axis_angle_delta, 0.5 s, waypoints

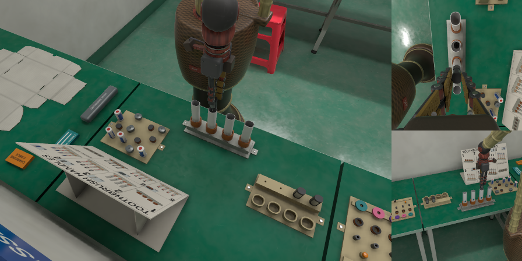R 443 215 225, -1 0 -100, 100 8 -1, 19. Base. Camera 895 424 787, -47 -29 -84, -50 86 -2

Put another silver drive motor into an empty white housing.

position: -0.1 -0.1 -0.5; rotation: 0.51 -0.85 -0.09 0.3; gripper: 0.9
base: -0.1 0.0 0.0
